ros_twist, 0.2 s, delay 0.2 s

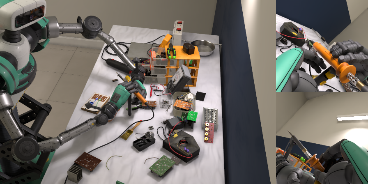R 583 66 150, 47 81 -34, 16 30 94, 12, tips 19 40 123, 20 69 127, 3 64 127, -12 60 122, -27 57 109. L 580 55 104, -50 -86 -11, -86 51 -4, 43, tips 15 -18 125, 23 -76 125, 7 -75 126, -10 -40 66, -21 -39 60. Base. Camera 787 -1329 1181, -10 80 -59, 99 15 4

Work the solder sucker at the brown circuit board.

right_twist: {linear: {x: 0.000, y: 0.000, z: 0.000}, angular: {x: 0.00, y: 0.00, z: 0.00}}
right_gripper: {position: 0.000}
right_thumb: {thumb_x: 0.000, thumb_y: 0.000, thumb_z: 0.000}
right_index: {index_x: 0.000, index_y: 0.000, index_z: 0.000}
right_middle: {middle_x: 0.000, middle_y: 0.000, middle_z: 0.000}
right_ring: {ring_x: 0.000, ring_y: 0.000, ring_z: 0.000}
right_little: {little_x: 0.000, little_y: 0.000, little_z: 0.000}
left_twist: {linear: {x: 0.009, y: 0.010, z: -0.006}, angular: {x: 0.00, y: 0.00, z: 0.00}}
left_gripper: {position: 0.031}
left_thumb: {thumb_x: 0.000, thumb_y: -0.010, thumb_z: 0.000}
left_index: {index_x: 0.000, index_y: 0.007, index_z: 0.000}
left_middle: {middle_x: 0.000, middle_y: 0.010, middle_z: 0.000}
left_ring: {ring_x: 0.000, ring_y: 0.000, ring_z: 0.000}
left_little: {little_x: 0.000, little_y: 0.000, little_z: 0.000}
cmd_vel: {linear: {x: 0.000, y: 0.000}, angular: {z: 0.00}}
